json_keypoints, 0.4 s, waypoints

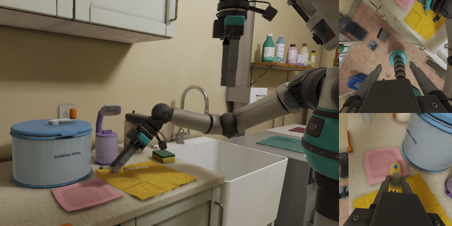R 608 -150 63, 61 25 -75, 38 -92 0, 30. L 301 26 349, 0 0 -100, 0 -100 0, 80. Camera 402 639 352, 5 -99 -13, -100 -6 4
{"right": {"points": [534.5, -180.1, 152.9, 598.2, -126.7, 62.8, 617.3, -173.1, 62.7]}, "left": {"points": [301.0, 25.7, 469.2, 301.2, -24.2, 349.2, 301.0, 75.8, 349.3]}}

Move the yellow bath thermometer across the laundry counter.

{"right": {"points": [583.0, -105.9, 154.7, 660.1, -76.2, 64.9, 664.5, -120.3, 65.0]}, "left": {"points": [301.1, 26.1, 469.2, 301.3, -23.9, 349.2, 301.1, 76.1, 349.2]}}
